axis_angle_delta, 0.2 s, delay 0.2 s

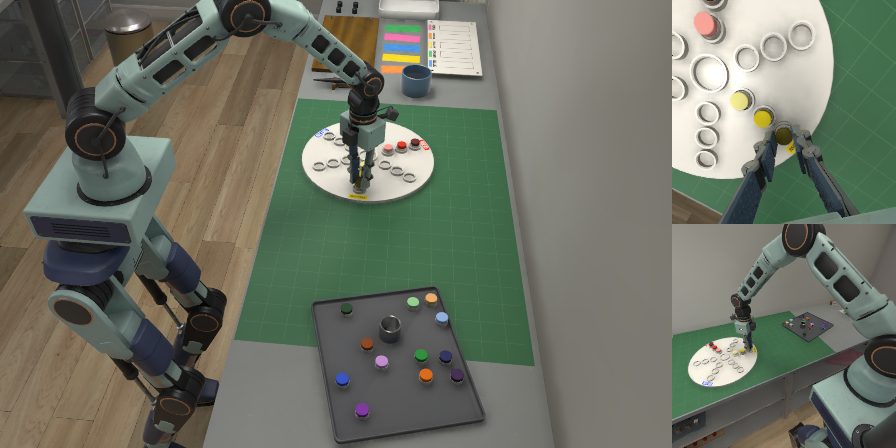R 524 264 870, -1 1 -100, 76 -65 -1, 24. Base. Camera 585 -940 1867, -7 72 -69, 99 10 0

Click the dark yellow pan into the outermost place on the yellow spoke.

position: 0.0 -0.1 -1.4; rotation: 0.32 -0.95 -0.06 0.1; gripper: 1.5
base: 0.0 0.0 0.0
